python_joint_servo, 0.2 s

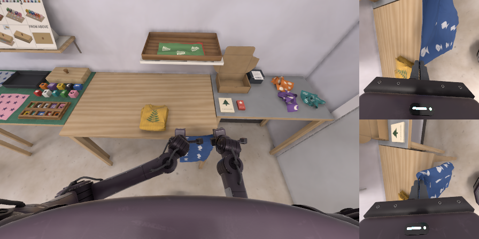R joints -21 -8 -4 113 12 -50 65, 476 -190 987, 64 0 -77, -75 -20 -63, 2. L joints 17 19 -68 98 31 -67 -51, 474 -8 983, 61 -6 -79, -79 0 -62, 2. Torso joints 943. Base. Head 0 55. Camera 126 0 1644, 57 0 -82, 0 -100 0
right.servo_j([-0.373, -0.133, -0.074, 1.964, 0.205, -0.879, 1.133])
right.gripper.move(0.002)
left.servo_j([0.295, 0.328, -1.182, 1.709, 0.535, -1.164, -0.888])
left.gripper.move(0.002)
torso.move(0.943)
base.move(0.000, 0.000, 0.000)
head.move(0.000, 0.960)

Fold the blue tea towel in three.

right.servo_j([-0.358, -0.132, -0.079, 1.922, 0.228, -0.869, 1.286])
right.gripper.move(0.000)
left.servo_j([0.267, 0.313, -1.146, 1.674, 0.493, -1.139, -0.879])
left.gripper.move(0.004)
torso.move(0.944)
